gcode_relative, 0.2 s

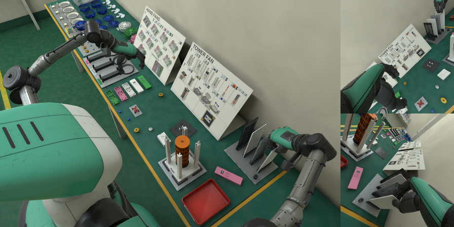R 661 -244 202, 20 -1 -98, 14 99 2, 0, tips 15 40 124, 24 53 126, 6 53 125, -10 40 61, -21 40 56. L 454 357 335, 0 0 -100, -95 31 0, 66, tips 15 -6 124, 24 -87 125, 6 -87 125, -10 -40 66, -21 -39 60. Base. Camera 102 -333 985, 38 48 -79, 76 -65 -4

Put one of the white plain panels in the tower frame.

T1 G91 G1 X-0.4 Y0.1 Z6.7
